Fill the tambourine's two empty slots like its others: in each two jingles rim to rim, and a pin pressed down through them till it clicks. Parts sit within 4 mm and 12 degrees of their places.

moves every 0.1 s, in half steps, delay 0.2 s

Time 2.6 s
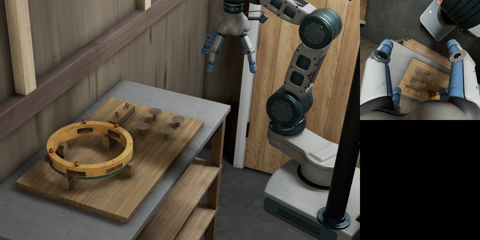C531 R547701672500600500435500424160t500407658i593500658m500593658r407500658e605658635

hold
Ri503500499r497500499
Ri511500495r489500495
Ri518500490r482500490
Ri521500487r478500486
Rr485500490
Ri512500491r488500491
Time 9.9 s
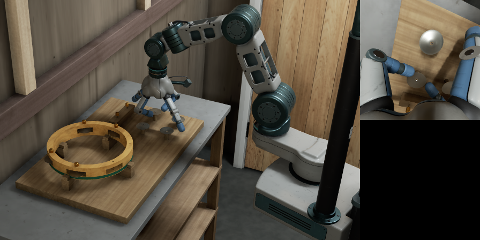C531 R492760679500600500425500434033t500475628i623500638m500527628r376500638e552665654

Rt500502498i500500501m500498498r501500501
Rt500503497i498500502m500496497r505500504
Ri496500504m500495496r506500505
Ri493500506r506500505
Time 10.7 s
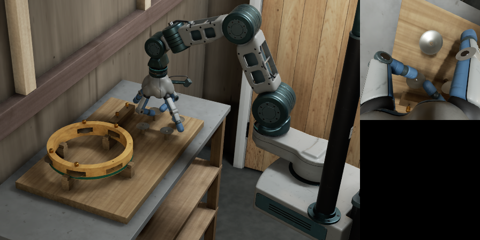C531 R492760679500600500425500434023t500480629i616500644m500522629r384500645e552665653

R498456496
R497430488
R496416471
R492412451
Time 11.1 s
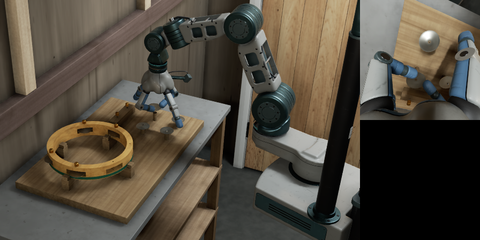C531 R492751678500600500425500434023t500480629i614500646m500522629r386500646e555663652

R488418431
R485428415
R483442405
R482456399
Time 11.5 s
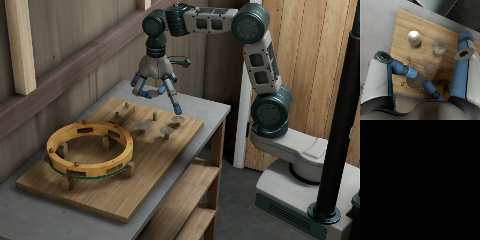C531 R490734665500600500425500434023t500480629i614500646m500522629r386500646e558660644

R481468395
R480476393
R481484391
R481492391500500500500
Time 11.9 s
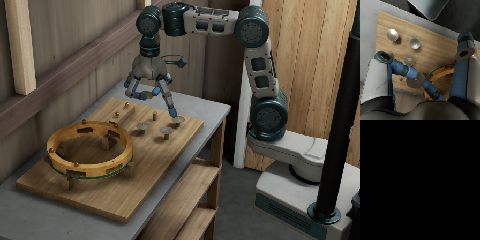C531 R486726642500600500425500434023t500480629i614500646m500522629r386500646e557660635

R479498391
R478506390
R479516391
R480524393
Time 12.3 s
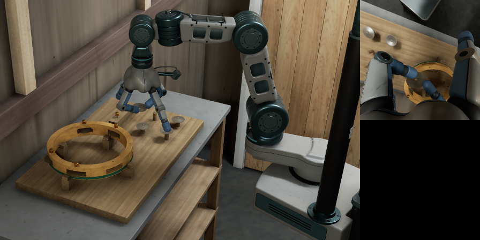C531 R481726619500600500425501434023t500480629i614500646m500522629r386500646e553660625

R480534398
R479544400
R481560410
R482572423
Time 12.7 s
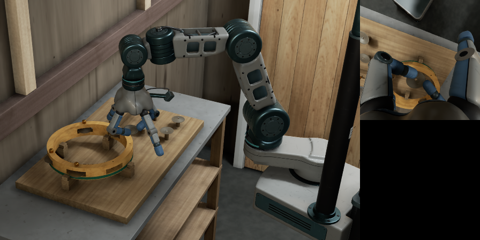C531 R477733597501600501425501434023t500480629i614500646m500522629r386500646e546663614

R485578441
R490576463
R495562483
R497542497
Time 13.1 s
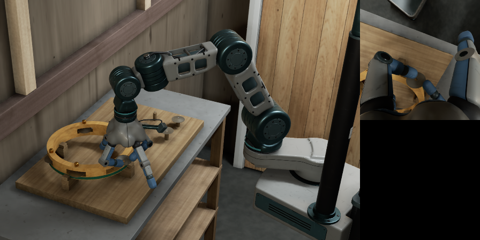C531 R474749583501600500425501434023t500480629i614500646m500522629r386500646e539667607

R498522501
R499508503
R501502502
hold
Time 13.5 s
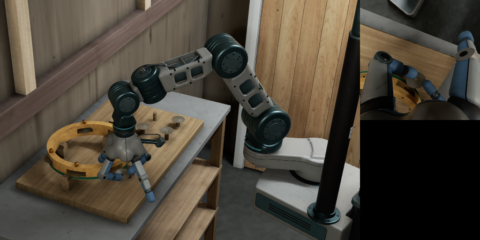C531 R473755583500600500425500434023t500480629i614500646m500522629r386500646e537668606

hold
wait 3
R491500508
R482500514
R478502520
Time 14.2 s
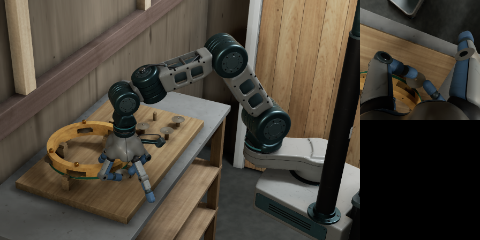C531 R473755583500600500425500434023t500480629i614500646m500522629r386500646e537668607

R480500520
R483500521
R485500520
R487502516
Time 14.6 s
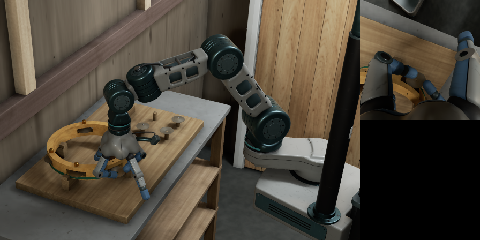C531 R469755587500600500425500434023t500480629i614500646m500522629r386500646e534670608

R491502510
hold
Rr500500501
R500500500t500501498i502500498m500498498r498500499
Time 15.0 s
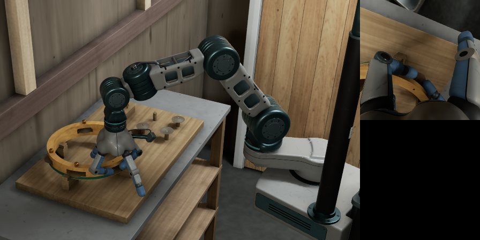C531 R466755590500600500425500434023t500480629i614500646m500522629r386500646e533671609

R500500500500502500500t500496498i507500495m500503498r494500495
Rt500492499i510500492m500506499r492500493
Rm500507499
Rm500504500r495500496
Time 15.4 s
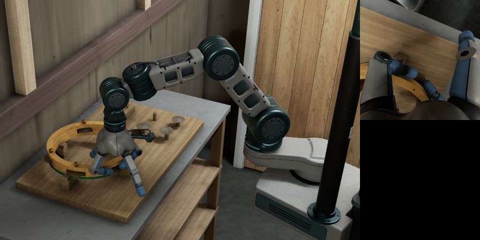C531 R466755590500600500424500435026t500478627i618500643m500523628r382500644e533671609

hold
R502498499
R508490492
R514478487t500496500m500505500
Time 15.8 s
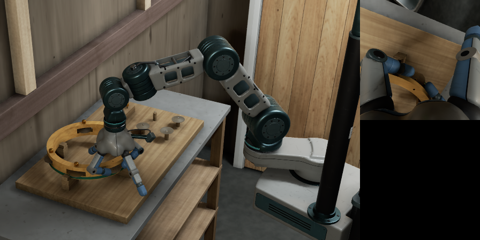C531 R466755590500600500424500435037t500472628i624500638m500528628r376500638e533671609

R518460497
R521446517
R531448552
R544458581
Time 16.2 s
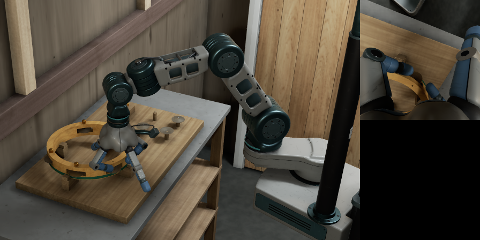C531 R470748590500600500424500435045t500468628i624500638m500532628r376500638e537667610

R550470596
R552480600
R550490600
R550494600
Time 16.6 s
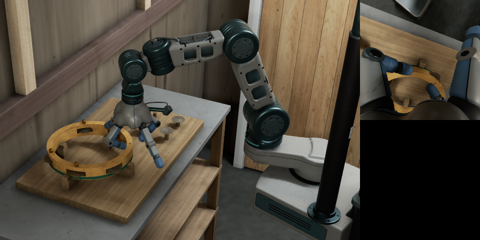C531 R480741608500600500424500435046t500468628i624500638m500533628r376500638e549661621

R550500600
R550504600
R550508600
R550510600
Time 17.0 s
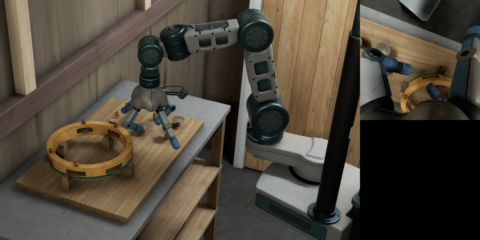C531 R490741630500600500424500435046t500468628i624500638m500533628r376500638e561658631

R550516600
R549520599
R548528597
R547534593
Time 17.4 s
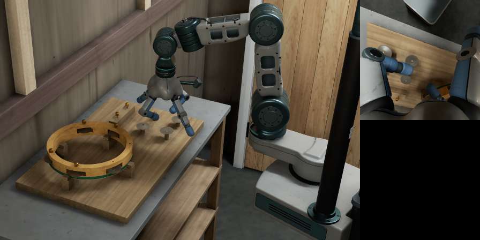C531 R501744651500600500424500435046t500468628i624500638m500533628r376500638e569658640

R539538581
R531540563
R522534541
R512522523
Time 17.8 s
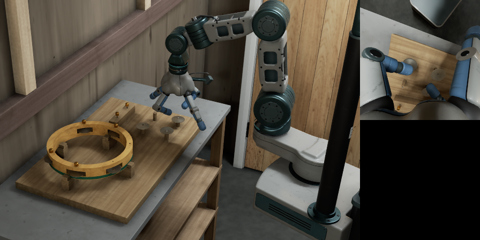C531 R510752668500600499424500435046t500468628i624500638m500533628r376500638e572658646

R505510511
hold
hold
R499500498
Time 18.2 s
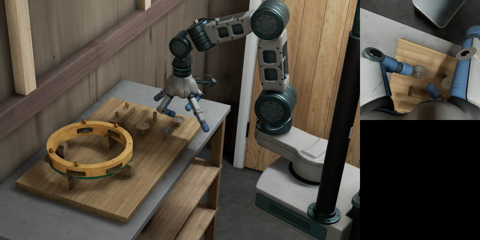C531 R511755671500600500424500435046t500468628i624500638m500533628r376500638e572658648

hold
hold
hold
R499512498m500499499
R499524498t500501499i498500502m500498499r502500502
